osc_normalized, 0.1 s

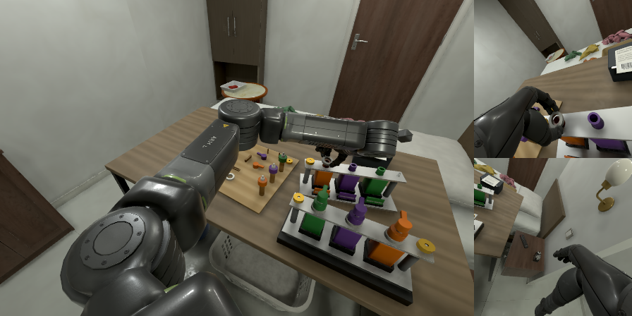R 365 -336 1190, 0 0 -100, 100 0 0, 96, tips 15 -12 123, 21 106 124, 4 106 125, -13 107 122, -28 104 102. L 591 308 985, 11 19 -98, -42 -88 -22, 28, tips 15 -24 124, 23 -66 126, 7 -68 125, -10 -41 60, -21 -40 55. Base. Head 54 37. Camera 62 69 1397, 44 65 -62, 81 -59 -3

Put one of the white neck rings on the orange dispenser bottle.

[0.000, 0.000, 0.000, 0.000, 0.000, 0.000, -1.00, 0.000, 0.000, 0.000, 0.000, 0.000, 0.000, 0.000, 0.000, 0.000, 0.000, 0.000, 0.000, 0.000, 0.000, 0.000, 0.001, 0.004, -0.004, -0.075, 0.036, 0.001, 0.72, 0.000, 0.000, 0.000, 0.000, 0.000, 0.000, 0.000, 0.000, 0.000, 0.000, 0.000, 0.000, 0.000, 0.000, 0.000, 0.000, 0.000, 0.000, 0.000, 0.000]
